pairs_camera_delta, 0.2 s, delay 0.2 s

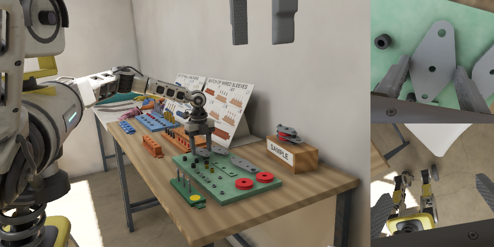R 88 -108 347, 9 96 27, 18 25 -95, 110. L 64 106 1141, 8 96 27, 91 -19 38, 58. Base. Camera 1308, -9 -96 -27

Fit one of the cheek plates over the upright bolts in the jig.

R: position x=+0 y=+0 z=+0 | L: position x=-28 y=-2 z=-89 rotation rx=+0.0 ry=+0.6 rz=+0.1 grip=-10
